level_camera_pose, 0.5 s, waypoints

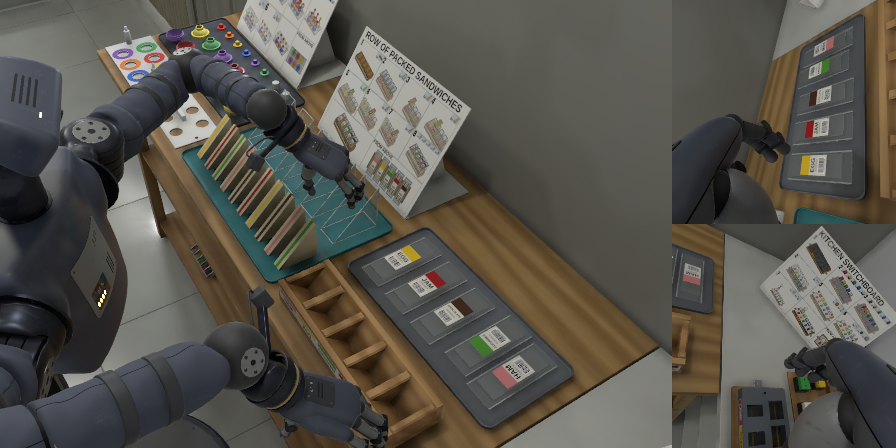R -3 809 429, 0 100 0, 100 0 1, 96, tips 15 -12 123, 21 106 124, 4 106 125, -13 107 122, -28 104 102. L -4 888 971, 14 98 16, -92 7 39, 73, tips 15 -3 124, 24 -90 126, 6 -91 125, -10 -40 67, -21 -39 60. Base. Camera 1111, 0 71 71, 100 0 0
R499702357500600500600500501096t500500500i500500500m500500500r500500500l500500500 L499722493514598516408507539073t500500500i500500500m500500500r500500500l500500500 B500500500

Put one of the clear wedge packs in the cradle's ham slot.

L506741518538589525440503580073
